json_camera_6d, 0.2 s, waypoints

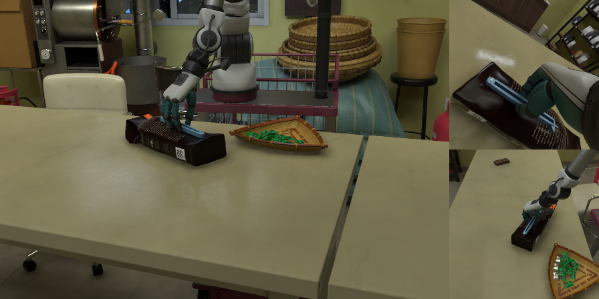R -116 -67 1350, 0 92 39, -69 28 -67, 16, tips 15 28 124, 21 59 125, 4 59 125, -12 58 122. Camera 493, -3 -93 -35
{"arm": {"position": [-0.116, -0.067, 1.350], "rotation": [0.727, 0.269, -0.631, -0.686, 0.282, -0.671], "gripper": 0.016, "thumb": [0.015, 0.028, 0.124], "index": [0.021, 0.059, 0.125], "middle": [0.004, 0.059, 0.125], "ring": [-0.012, 0.058, 0.122]}}

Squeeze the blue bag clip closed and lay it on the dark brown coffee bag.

{"arm": {"position": [-0.115, -0.067, 1.350], "rotation": [0.728, 0.269, -0.631, -0.686, 0.282, -0.671], "gripper": 0.001, "thumb": [0.016, 0.040, 0.121], "index": [0.020, 0.051, 0.123], "middle": [0.004, 0.056, 0.124], "ring": [-0.012, 0.056, 0.121]}}
